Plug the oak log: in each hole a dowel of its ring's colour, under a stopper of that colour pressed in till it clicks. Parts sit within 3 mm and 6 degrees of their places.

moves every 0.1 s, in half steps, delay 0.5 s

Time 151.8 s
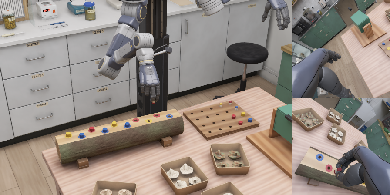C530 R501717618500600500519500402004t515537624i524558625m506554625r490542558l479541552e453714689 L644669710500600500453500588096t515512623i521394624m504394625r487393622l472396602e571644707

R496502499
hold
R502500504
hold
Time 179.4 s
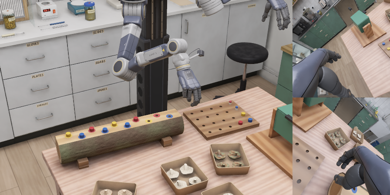C530 R551724628500600500547500412022t515528624i524566626m506566625r490541565l479539559e476711677 L644669710500600500453500588096t515512623i521394624m504394625r487393622l472396602e571644707

R593516543501480498500e558484494
R591520541501480498500
R590526540498484499500
R588534539498486499500
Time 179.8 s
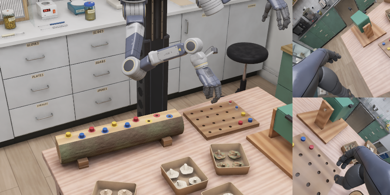C530 R573725637499600500562500422022t515528624i524566626m506566625r490541566l479539560e487708674 L644669710500600500453500588096t515512623i521394624m504394625r487393622l472396602e571644707

R582544536500488500500
R565554529
R546560521500496497500
R524552512e514506512
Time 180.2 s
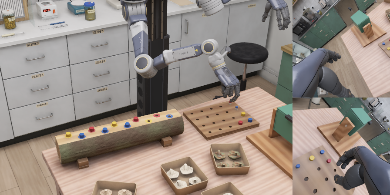C530 R594730646499600500573500431022t515528624i524566626m506566625r490541566l479539560e501704674 L645669710500600500453500588096t515512623i521394624m504394625r487393622l472396602e571644707

R506538505
R497520500
hold
hold
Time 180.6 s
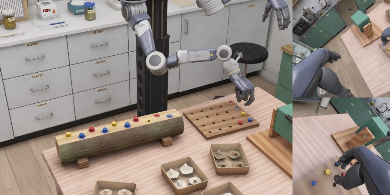C530 R609742652499600500577501436022t515528624i524566626m506566625r490541566l479539560e511704678 L645669710500600500453500588096t515512623i521394624m504394625r487393622l472396602e571644707

hold
hold
hold
hold
